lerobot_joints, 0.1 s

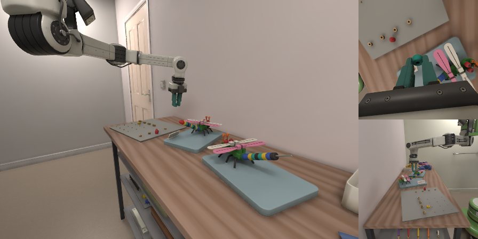R joints -42 90 97 75 -80 -88 68, 899 73 194, 4 21 -98, 98 -20 0, 20. Torso joints 514. Base. Camera 284 -655 325, 64 73 -23, 75 -66 -1
{"j1.pos": -42.3, "j2.pos": 90.2, "j3.pos": 96.8, "j4.pos": 75.0, "j5.pos": -80.4, "j6.pos": -88.3, "j7.pos": 68.3, "grip.pos": 22, "t1.pos": 514.2, "forward.pos": 0.0, "left.pos": 0.0, "turn_left.pos": 0.0}

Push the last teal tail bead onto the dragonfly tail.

{"j1.pos": -42.5, "j2.pos": 90.4, "j3.pos": 96.8, "j4.pos": 75.5, "j5.pos": -80.1, "j6.pos": -88.2, "j7.pos": 68.0, "grip.pos": 14, "t1.pos": 514.2, "forward.pos": -9.3, "left.pos": -48.2, "turn_left.pos": -5.9}
